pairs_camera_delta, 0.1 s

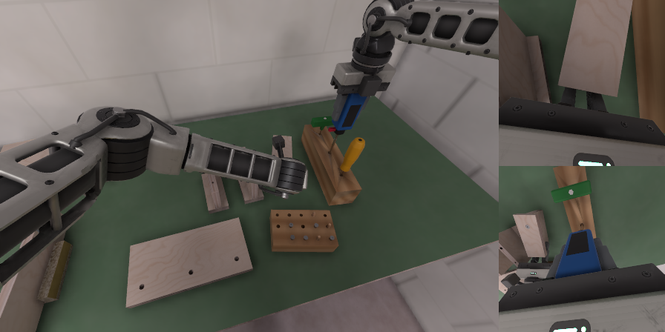R 242 -130 533, 0 64 77, 99 -10 9, 42. L 88 38 619, 6 9 99, 99 8 -7, 17. Base. Head 0 50. Camera 535, 0 -64 -77

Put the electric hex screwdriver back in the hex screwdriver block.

R: position x=+0 y=+4 z=+5 grip=-10 | L: position x=+0 y=+0 z=+0 grip=-17 | base forward=+0 left=+0 turn_left=+0.0 | head pan=+0.1 tilt=+0.0
